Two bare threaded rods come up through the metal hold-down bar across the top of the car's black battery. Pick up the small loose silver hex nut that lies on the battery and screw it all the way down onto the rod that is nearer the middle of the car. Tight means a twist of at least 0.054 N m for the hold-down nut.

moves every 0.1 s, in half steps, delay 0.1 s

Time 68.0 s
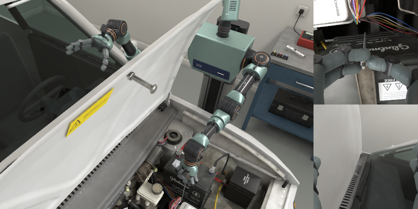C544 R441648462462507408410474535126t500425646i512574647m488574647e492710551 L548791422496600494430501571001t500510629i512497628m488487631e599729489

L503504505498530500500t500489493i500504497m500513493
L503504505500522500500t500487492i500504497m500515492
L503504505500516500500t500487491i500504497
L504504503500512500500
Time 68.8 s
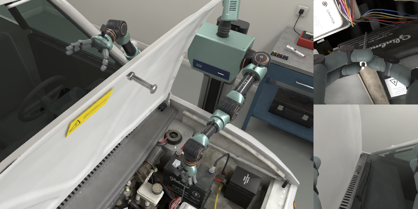C544 R441648462462507408410474535126t500425646i512574647m488574647e492710551 L548791422496600494444503583000t500510629i512500626m488486631e599731489

hold
Lt500492496i500502499m500510495
L504498503t500499500i500501500m500501500
L504494503t500502500i500499500m500499500
L504488503t500503500i500497500m500497500
L504478503t500505500i500496500m500495500
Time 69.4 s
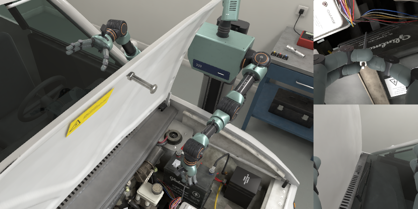C544 R441648462462507408410474535126t500425646i512574647m488574647e492710551 L548791422496600494444503583000t500510629i512499627m488486632e599731489

L503466505500500502500t500507500i500488501m500493500
L505452507495500503500t500506500i500487502m500495499
L507436509493500505500t500512500i500481503m500490499
L508424511491500509500i500485503m500494499
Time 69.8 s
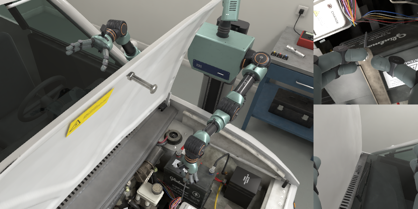C544 R441648462462507408410474535126t500425646i512574647m488574647e492710551 L548783422494599492444503583016t500517629i512488628m488480631e600735491

L512418516486500510500m500496500
L516428518486500510500t500503501
L516446518486500510500t500501500
L512466516491500507500
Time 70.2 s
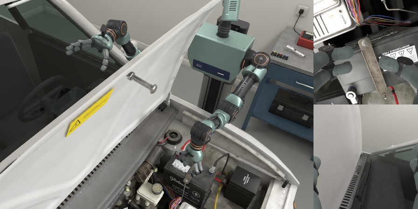C544 R441648462462507408410474535126t500425646i512574647m488574647e492710551 L550767425486597482444507582034t500526630i512476630m488475631e601743495

L507486509i500499500
hold
L502500500500500500500
hold
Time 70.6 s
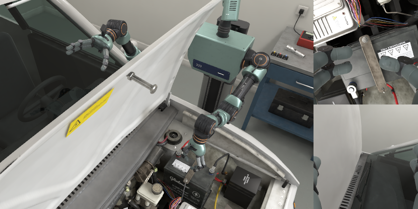C544 R441648462462507408410474535126t500425646i512574647m488574647e492710551 L551764427484597480443508582034t500526629i512476630m488475631e601744496

R504498503 L504498503
hold
hold
hold
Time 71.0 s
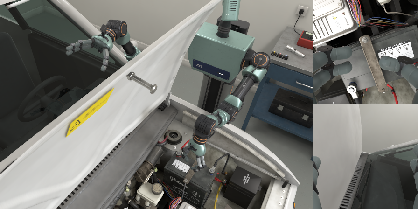C544 R441648462462507408410474535126t500425646i512574647m488574647e492710551 L551764427484597479443508582034t500526629i512475630m488475631e602745496

hold
hold
hold
hold
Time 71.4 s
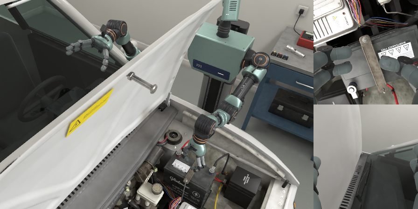C544 R441648462462507408410474535126t500425646i512574647m488574647e492710551 L551764426484597479443508582034t500526629i512475630m488475631e602745496

hold
hold
hold
hold
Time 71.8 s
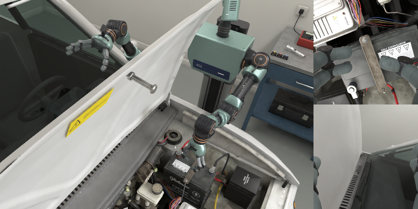C544 R441648462462507408410474535126t500425646i512574647m488574647e492710551 L551764426484597479443508582034t500526629i512475630m488475631e602745496

done
